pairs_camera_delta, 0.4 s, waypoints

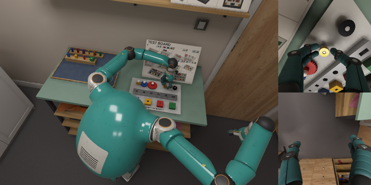R 488 271 843, -6 60 80, 17 -78 60, 126, tips 0 -75 146, 12 74 147, -12 74 147. L 209 -55 1280, -6 60 80, 47 72 -51, 30, tips 0 24 145, 12 -23 146, -12 -23 147. Base. Camera 1824, 5 -60 -80

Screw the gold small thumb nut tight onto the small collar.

R: position x=+0 y=+0 z=+0 index index_x=+0 index_y=+0 index_z=+0 middle middle_x=+0 middle_y=+0 middle_z=+0 | L: position x=-1 y=-2 z=+2 rotation rx=+2.6 ry=-30.3 rz=-40.6 grip=+1 thumb thumb_x=+0 thumb_y=+0 thumb_z=+0 index index_x=+0 index_y=+0 index_z=+0 middle middle_x=+0 middle_y=+0 middle_z=+0 | base forward=+0 left=+0 turn_left=+0.0
